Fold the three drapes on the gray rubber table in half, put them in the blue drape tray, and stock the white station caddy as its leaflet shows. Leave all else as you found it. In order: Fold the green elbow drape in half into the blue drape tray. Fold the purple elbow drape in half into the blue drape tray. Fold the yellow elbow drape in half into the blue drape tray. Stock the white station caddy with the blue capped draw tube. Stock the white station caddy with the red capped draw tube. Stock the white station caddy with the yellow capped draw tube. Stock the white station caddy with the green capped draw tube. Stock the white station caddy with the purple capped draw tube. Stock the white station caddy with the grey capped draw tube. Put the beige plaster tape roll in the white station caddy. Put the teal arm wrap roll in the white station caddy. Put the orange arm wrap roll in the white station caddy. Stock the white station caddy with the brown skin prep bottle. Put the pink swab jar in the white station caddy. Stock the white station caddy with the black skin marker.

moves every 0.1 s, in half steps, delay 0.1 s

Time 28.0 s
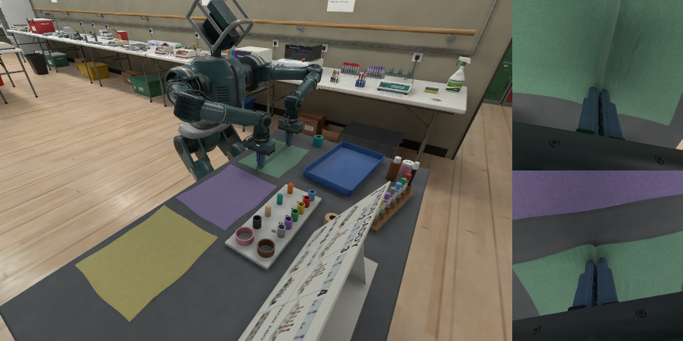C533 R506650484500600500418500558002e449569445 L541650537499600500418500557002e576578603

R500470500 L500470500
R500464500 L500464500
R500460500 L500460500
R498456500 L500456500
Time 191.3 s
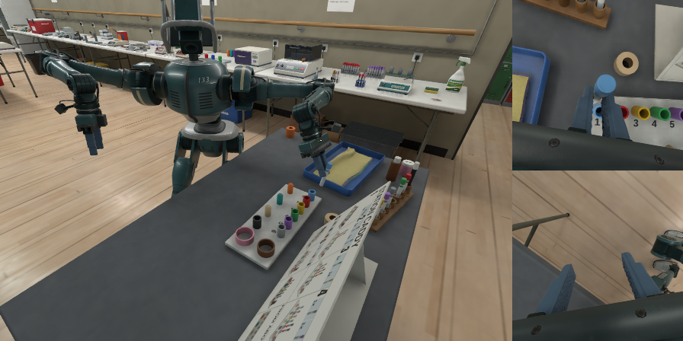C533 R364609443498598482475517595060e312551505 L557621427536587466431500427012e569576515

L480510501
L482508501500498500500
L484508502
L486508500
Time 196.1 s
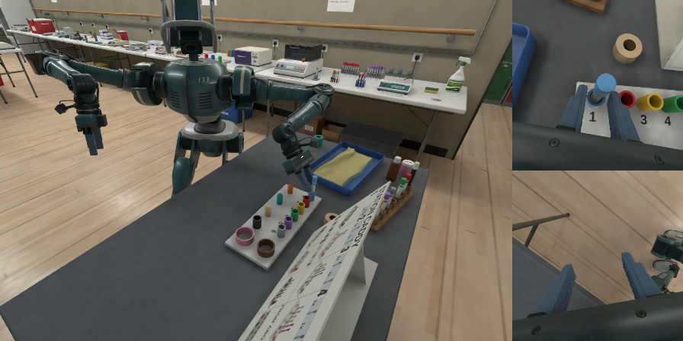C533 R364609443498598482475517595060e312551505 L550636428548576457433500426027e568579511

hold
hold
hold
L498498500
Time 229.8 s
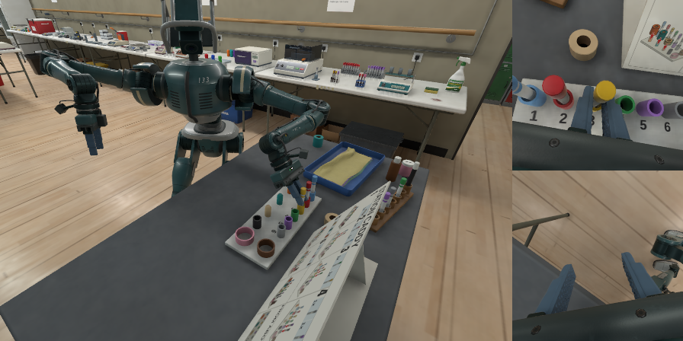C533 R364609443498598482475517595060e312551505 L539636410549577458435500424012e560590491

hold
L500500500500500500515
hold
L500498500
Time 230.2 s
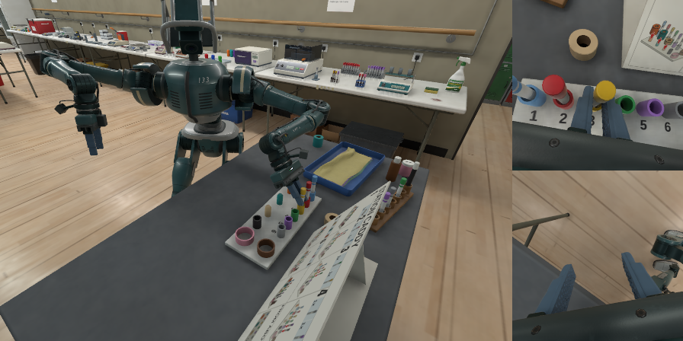C533 R364609443498598482475517595060e312551505 L539636410549577458435500424017e560590491

hold
hold
hold
hold
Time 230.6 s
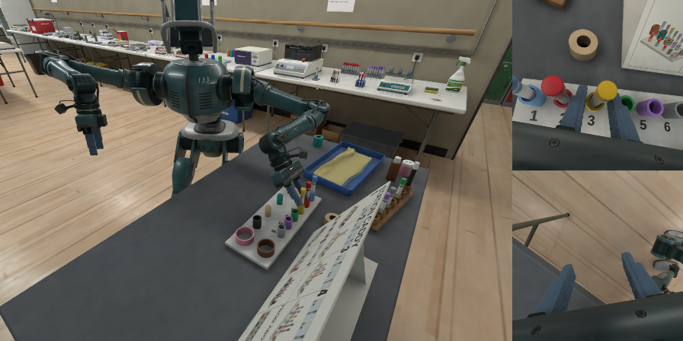C533 R364609443498598482475517595060e312551505 L539636410549577458435500424027e560590491

hold
hold
L498496502
L494490504
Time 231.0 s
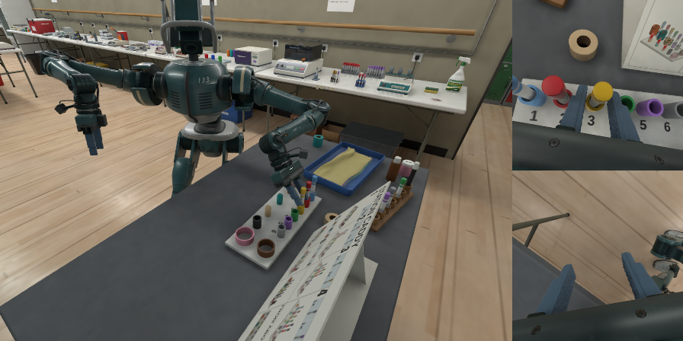C533 R364609443498598482475517595060e312551505 L539636410549577458435500424027e560590491

L492484508
L490480510
L488478510
L490480510
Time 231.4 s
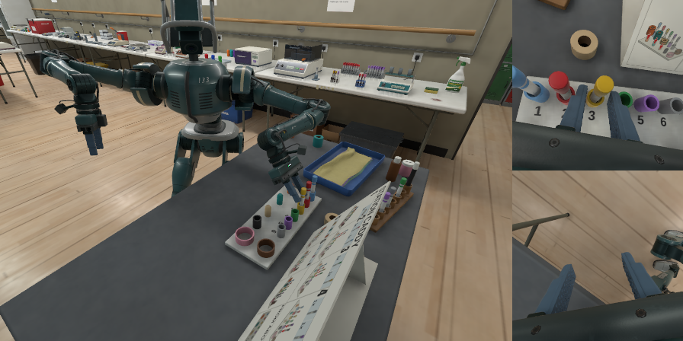C533 R364609443498598482475517595060e312551505 L537633412549577458435500424027e561589491

L492484506
L494490504
L496496502
hold
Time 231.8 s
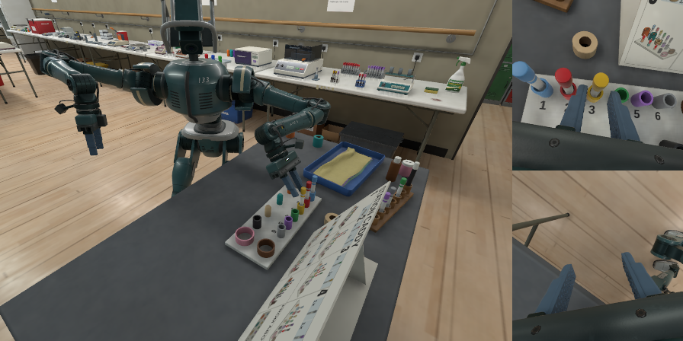C533 R364609443498598482475517595060e312551505 L535629413549577458435500424027e561588491

hold
L500492500
L500484500
L502474500
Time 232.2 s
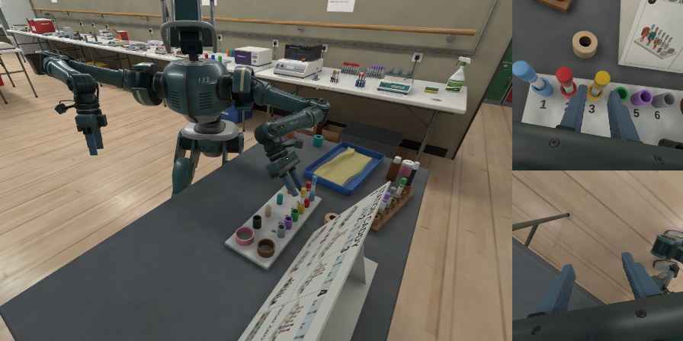C533 R364609443498598482475517595060e312551505 L535628413549577458435500424027e561588490

L504468500
L504464500
L504464500
L504472500
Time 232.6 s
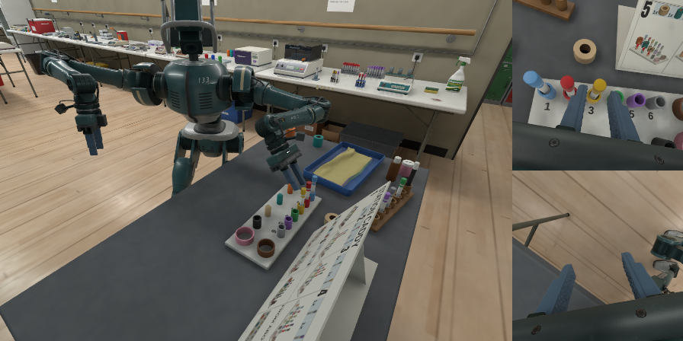C533 R364609443498598482475517595060e312551505 L535622413549577458435500424027e561587490

L506482500
L510490500
L514496502
L520500505
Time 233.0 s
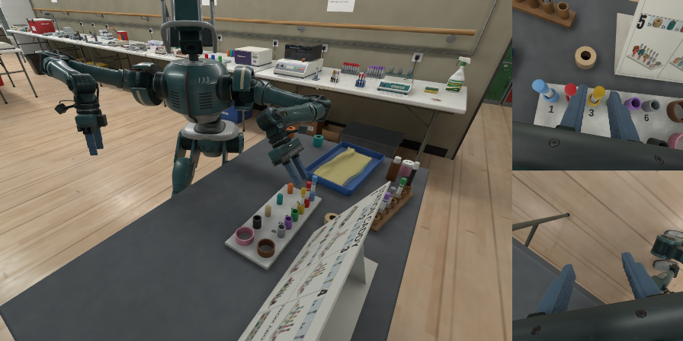C533 R364609443498598482475517595060e312551505 L537617413549577458435500424027e561585491

L526502505
L536500507
L542500509
L546500509500502500500
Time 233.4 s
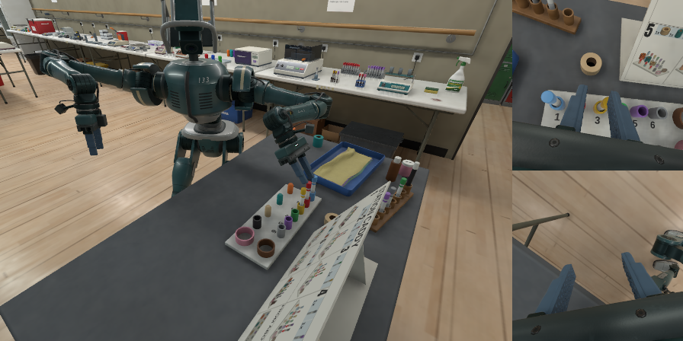C533 R364609443498598482475517595060e312551505 L543617414549577458435500424027e563584495

L550500509
L556498512
L558498512
L560500514500502500500
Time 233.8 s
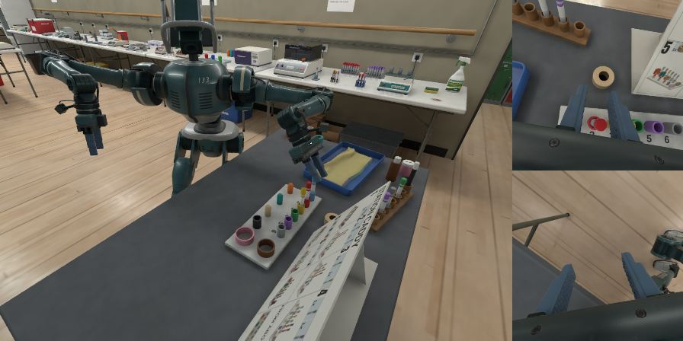C533 R364609443498598482475517595060e312551505 L554617417549577458435500424027e567581504

L562500514
L564500514
L562500514500502500500
L562500514
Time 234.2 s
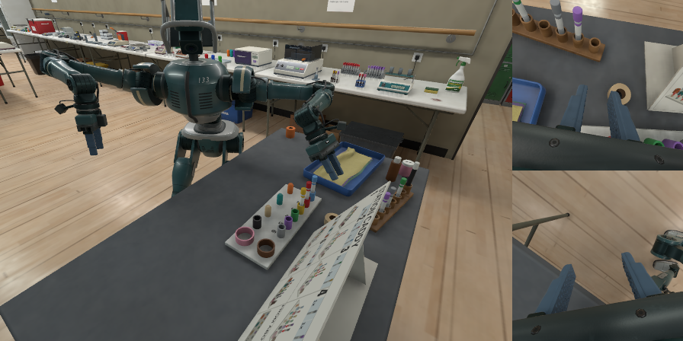C533 R364609443498598482475517595060e312551505 L568617419548577458434500425027e569577513

L560500514
L558500512
L556498512
L552498512
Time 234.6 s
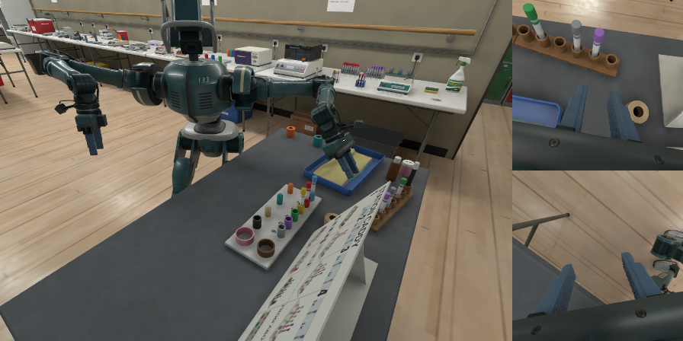C533 R364609443498598482475517595060e312551505 L581617422548577457433500426027e569573520

L548500511
L546502509e502500516
L546504509
L548508509
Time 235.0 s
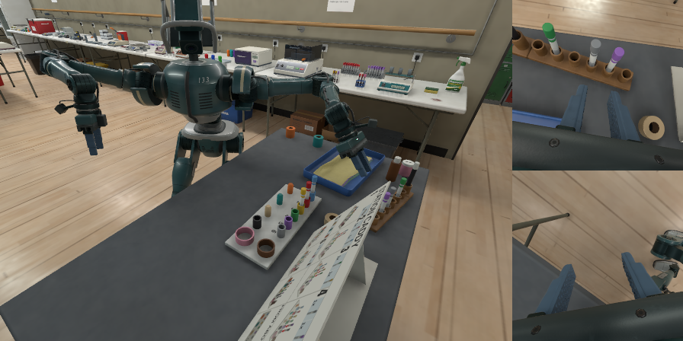C533 R364609443498598482475517595060e312551505 L592617424548577457433500426027e569572523

L548512511
L548514511
L550516511
L548518509
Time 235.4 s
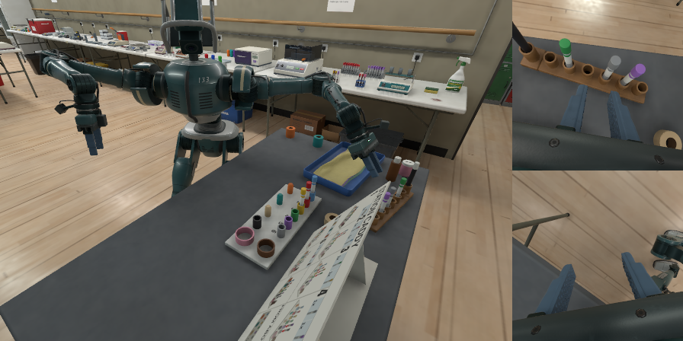C533 R364609443498598482475517595060e312551505 L603620427548577457433500426027e569571525

L546518509
L540520509
L536518507
L532514507
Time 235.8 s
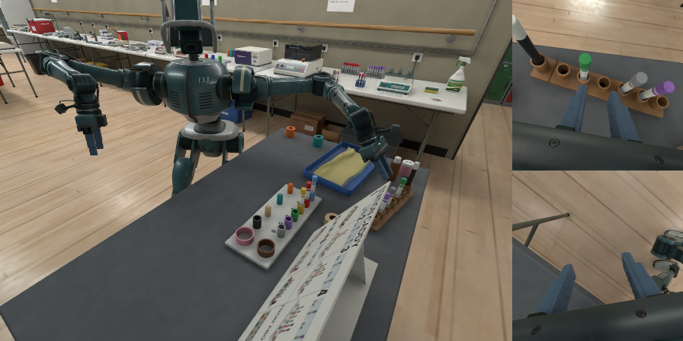C533 R364609443498598482475517595060e312551505 L613624429548577457433500426027e569571525

L526512507
L518510505
L512506502
L506502500
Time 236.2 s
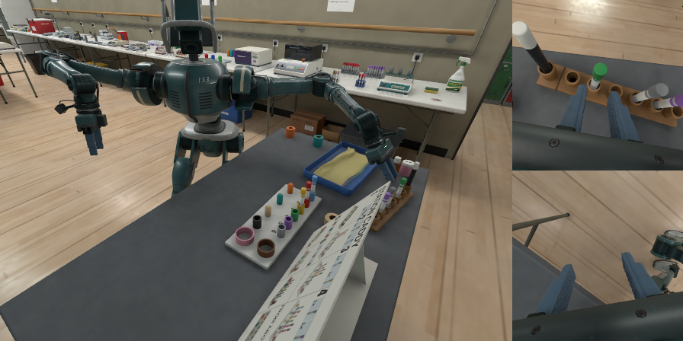C533 R364609443498598482475517595060e312551505 L619627430548577457433500426027e569572524

hold
hold
L500502498
L502504498
L504508496
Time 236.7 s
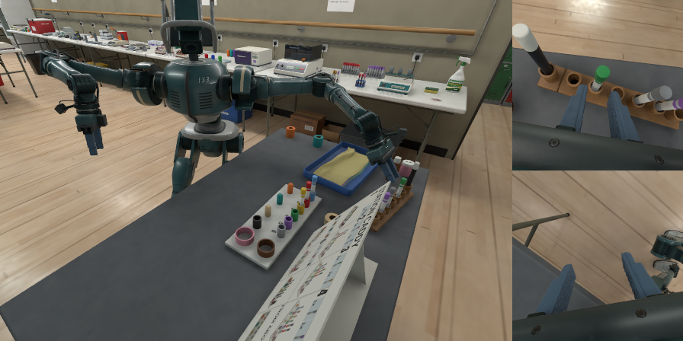C533 R364609443498598482475517595060e312551505 L619627430548577457433500426027e569572524

L504510494
L506510494
L506510496
L506510494
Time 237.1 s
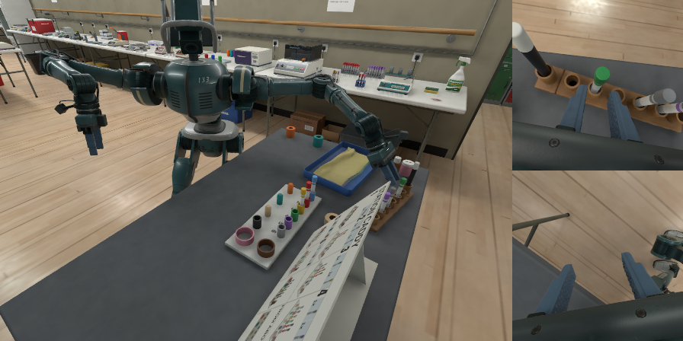C533 R364609443498598482475517595060e312551505 L620629429548577457433500426027e569573522

L508510494
L508512494
L508514492
L508512492
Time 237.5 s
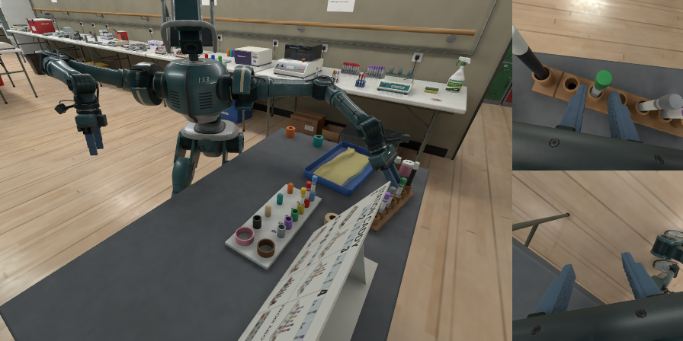C533 R364609443498598482475517595060e312551505 L622632427547577457433500426027e569574520

L508512492
L508512492
L508512494
L506512494
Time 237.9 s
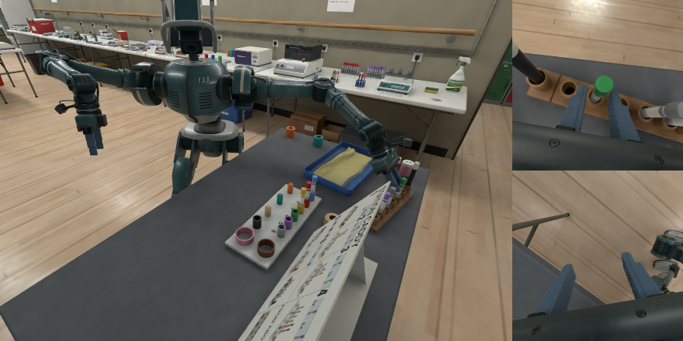C533 R364609443498598482475517595060e312551505 L624635426548577457433500426027e569576517

L504510494
L504506496
hold
L502502500
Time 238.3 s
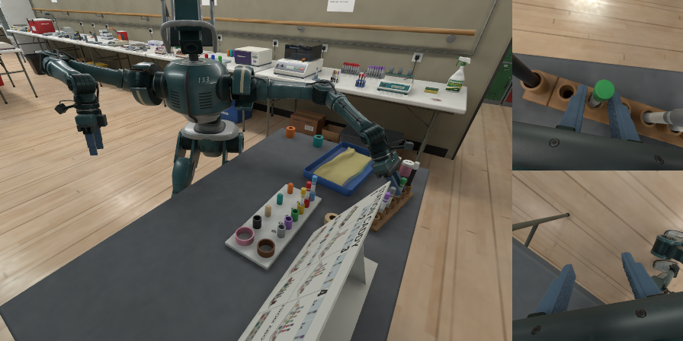C533 R364609443498598482475517595060e312551505 L625637424547577457433500426027e569577515

hold
hold
hold
L498500500500500498497
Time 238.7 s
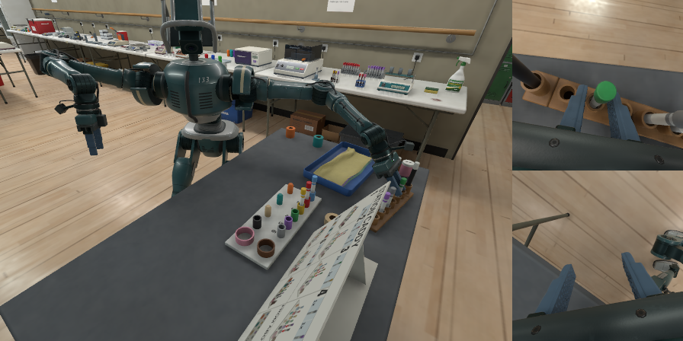C533 R364609443498598482475517595060e312551505 L625637424548577457433500426027e569577515

hold
hold
L502500500500500500497
hold
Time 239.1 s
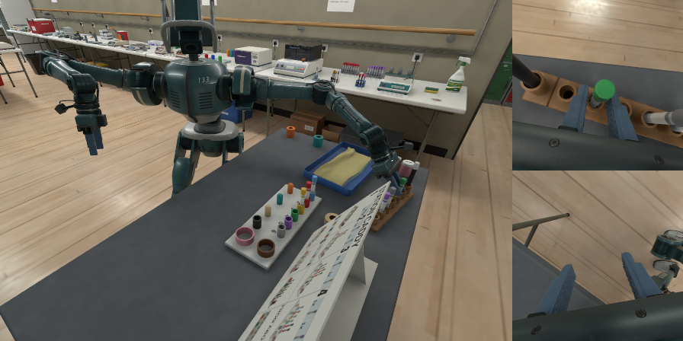C533 R364609443498598482475517595060e312551505 L625637424548577457433501426021e569577515

L500500500500500502497
hold
L500498500498500500497
hold
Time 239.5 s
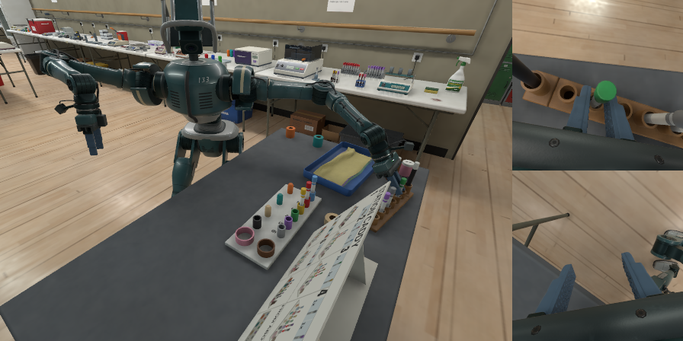C533 R364609443498598482475517595060e312551505 L625637425548577457433500426018e569577515

L500500500500500500497
hold
L500500500500500500497
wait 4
L500498500
L500496500
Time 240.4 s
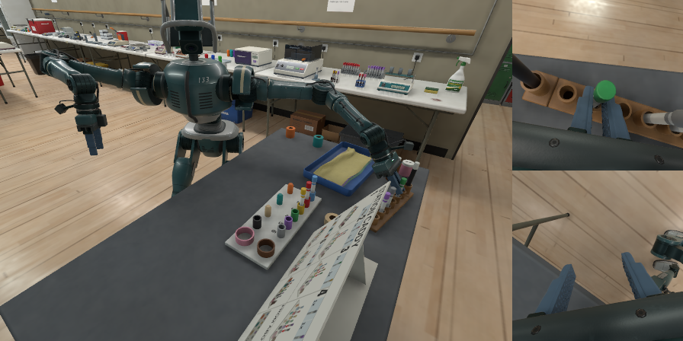C533 R364609443498598482475517595060e312551505 L625637424548577457433500426012e569577515

L500490500
L500486500
L500482500
L500480500
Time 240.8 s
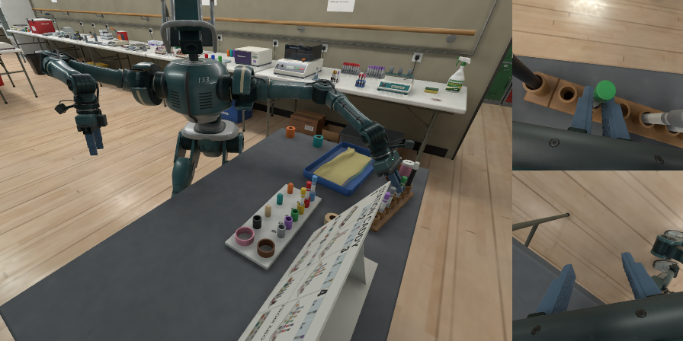C533 R364609443498598482475517595060e312551505 L625635424548577457433500426012e569576516

L500478500
L500478500
L500478500
L498478500
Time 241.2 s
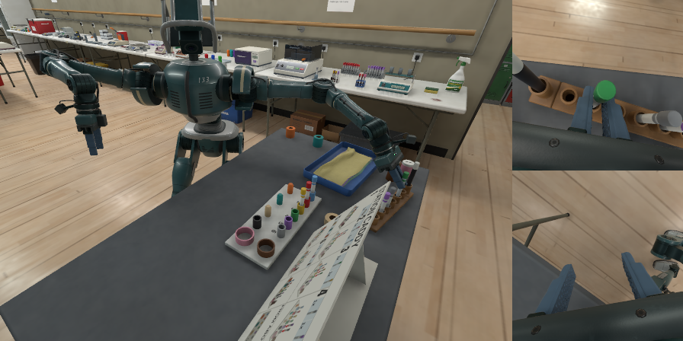C533 R364609443498598482475517595060e312551505 L625630424548577457433500426012e569576517

L494478502
L490476508
L484474514
L477474517
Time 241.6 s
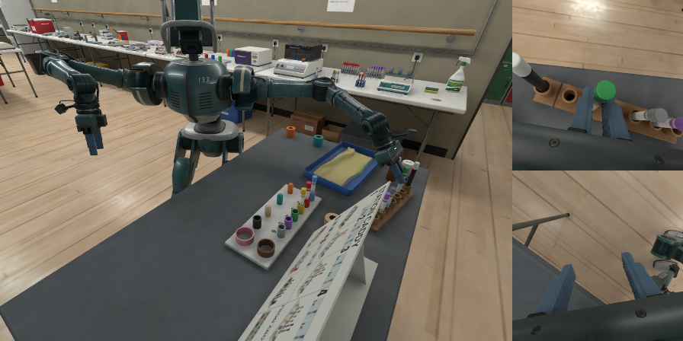C533 R364609443498598482475517595060e312551505 L624625425548577457433500426012e569574519

L473478519
L473484517
L474490513
L470496507e499498518
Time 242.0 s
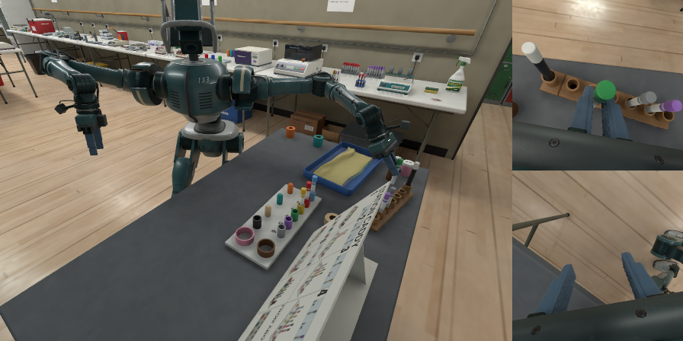C533 R364609443498598482475517595060e312551505 L619620429548576457433500426012e569571525

L464498499
L460498493
L454496485
L449498478
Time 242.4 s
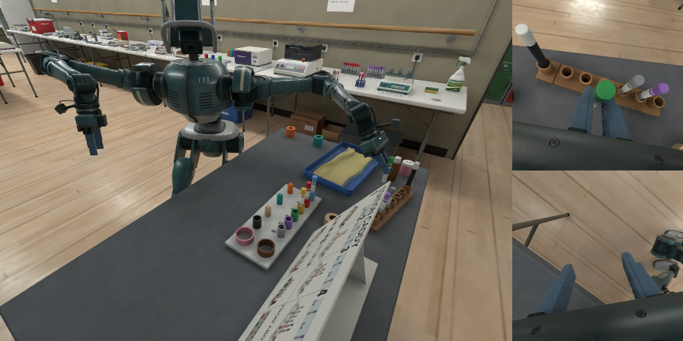C533 R364609443498598482475516595060e312551505 L611619430548576457433500426012e569570527

L443498474
L439498470
L435498466
L435498464
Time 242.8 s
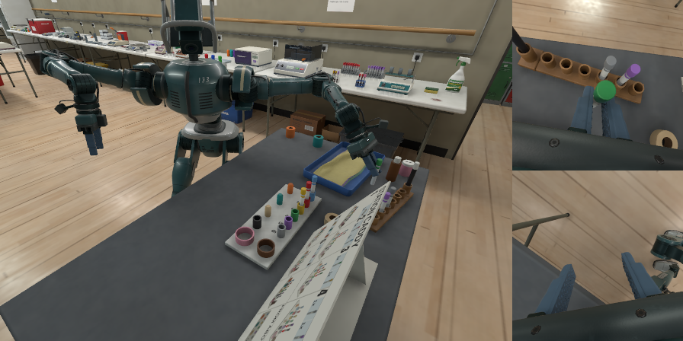C533 R364609443498598482475517595060e312551505 L598618424548576457433500426012e569572524

L433498462
L431500460
L429500458
L429500458
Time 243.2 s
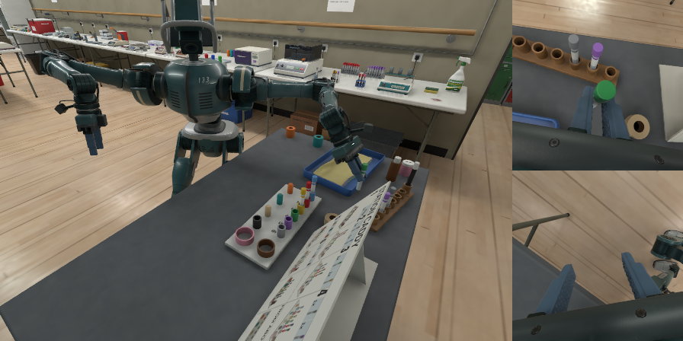C533 R364609443498598482475517595060e312551505 L585618417548576457433500426012e569576515

L431498458
L433500460502502500500
L435500464
L437498466e481512449
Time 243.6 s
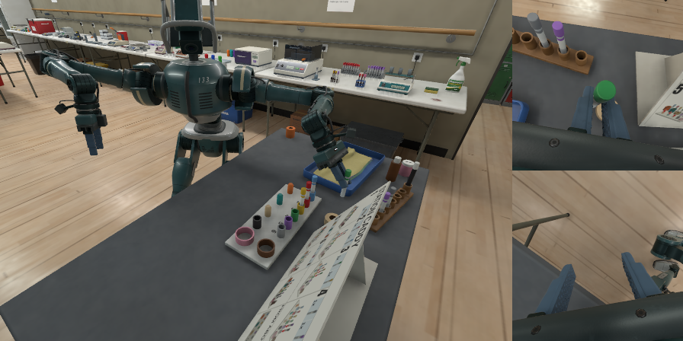C533 R364609443498598482475517595060e312551505 L568618407548577457433500426012e566581502

L441500468e479510451
L445500470e479510455
L451502477
L456500483
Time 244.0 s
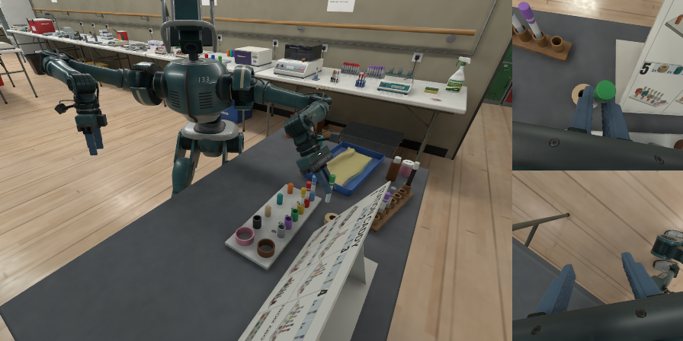C533 R364609443498598482475517595060e312551505 L556618401548577457433501426012e561584491

L460500489
L466500495
L472502499
L474504503
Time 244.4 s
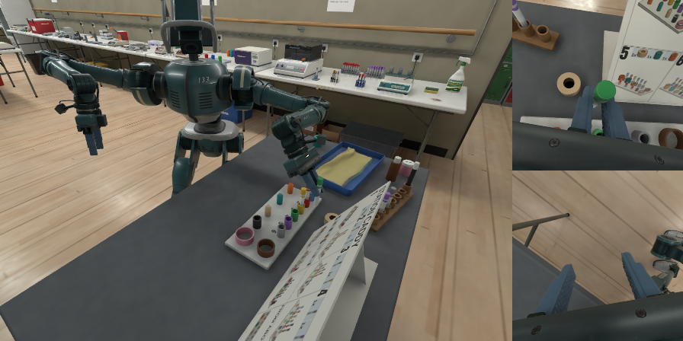C533 R364609443498598482475517595060e312551505 L546618398548576457433501426012e558586485

L474510505
L476512507
L476516507
L476518507
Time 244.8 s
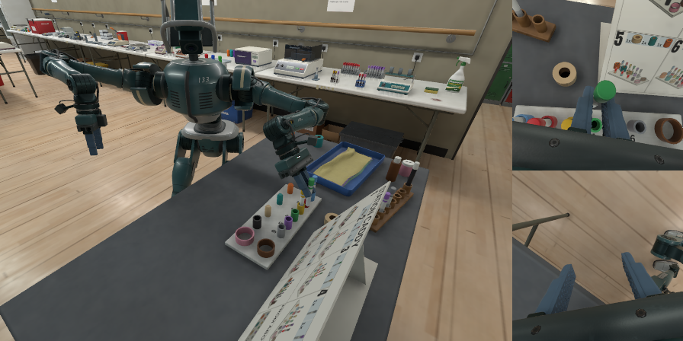C533 R364609443498598482475517595060e312551505 L540619399548576457433500426012e557587484

L478516507
L480514507
L482516507
L486514506
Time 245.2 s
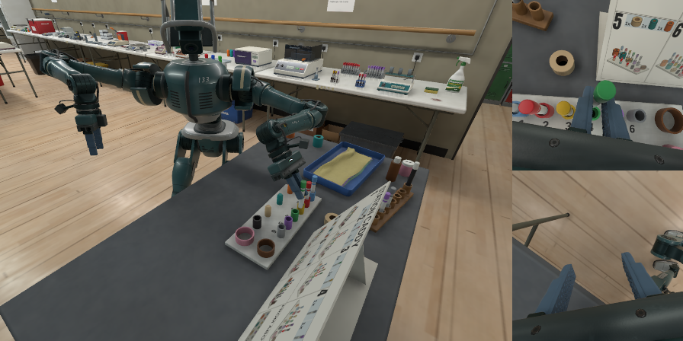C533 R364609443498598482475517595060e312551505 L535623400548576457433500426012e556588483

L490510504
L494506502
hold
hold
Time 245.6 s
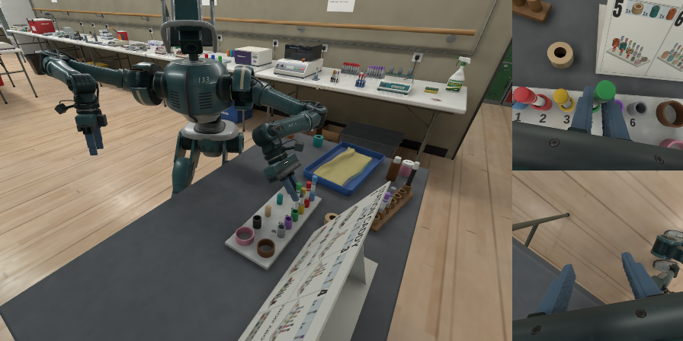C533 R364609443498598482475517595060e312551505 L533625401548576457433500426012e555590482

hold
L500502500
L500504500
L500506500
L500508500
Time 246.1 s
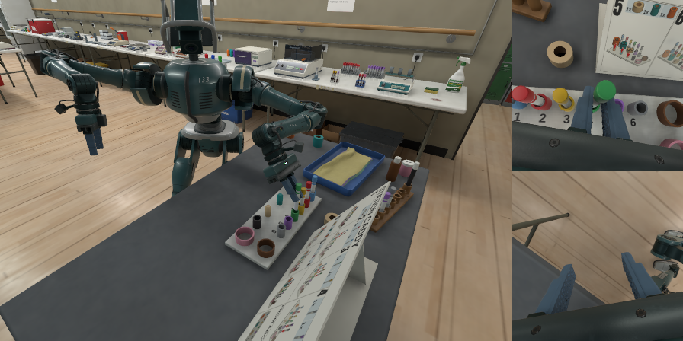C533 R364609443498598482475517595060e312551505 L533626401548576457433500426012e555590482

L500512502
L500512502
L500514500
L500516500
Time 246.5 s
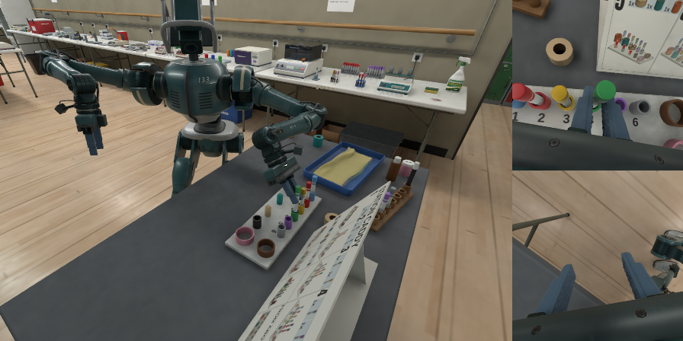C533 R364609443498598482475517595060e312551505 L532628402548576457433500426012e556590483

L500516500
L500516500e500500500
L500516500e500500500
L500512500
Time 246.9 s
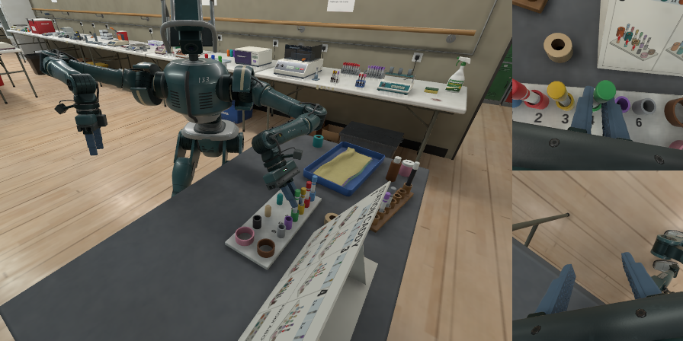C533 R364609443498598482475517595060e312551505 L532632402548576457433500426012e555591483

L500510500
L500510500
L500510500
L500508500
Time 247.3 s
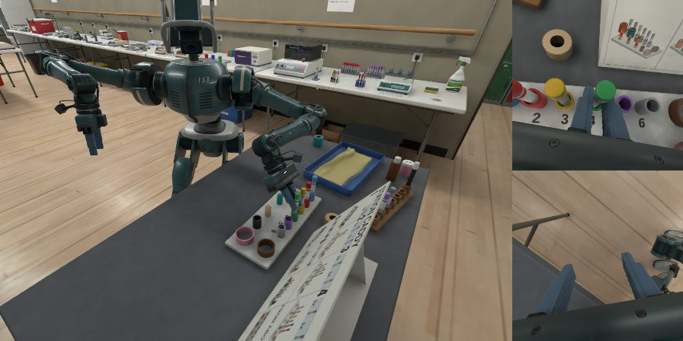C533 R364609443498598482475517595060e312551505 L533634402548577457433500426012e555592483

L500506500
L500506500
hold
L498504500
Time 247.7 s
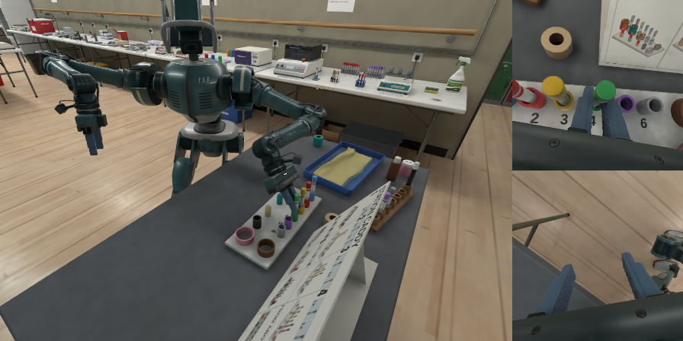C533 R364609443498598482475517595060e312551505 L533636402548577457433500426012e555592483

hold
L500500500
hold
hold
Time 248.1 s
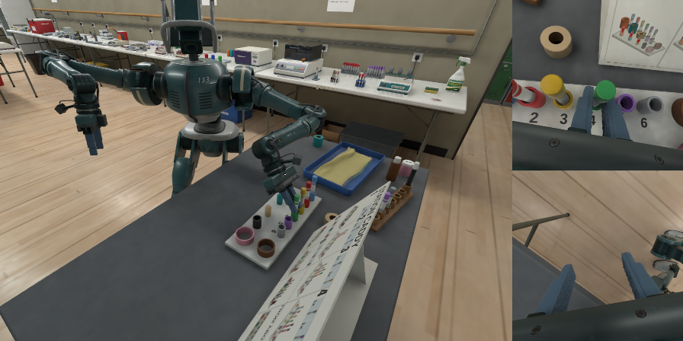C533 R364609443498598482475517595060e312551505 L532636402548577457433500426012e555592483

L500500500500500500515
L500498500
hold
hold
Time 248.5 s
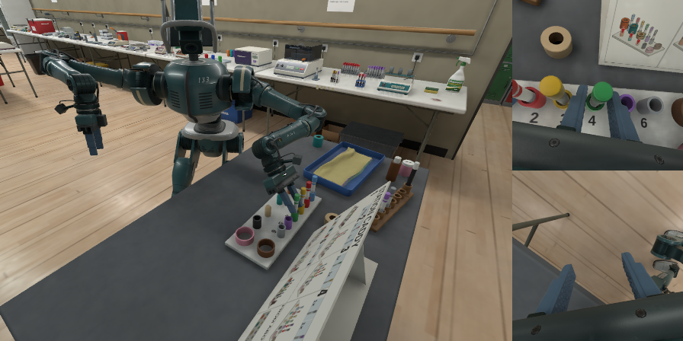C533 R364609443498598482475517595060e312551505 L532636402548577457433500426027e555592483

hold
hold
hold
hold
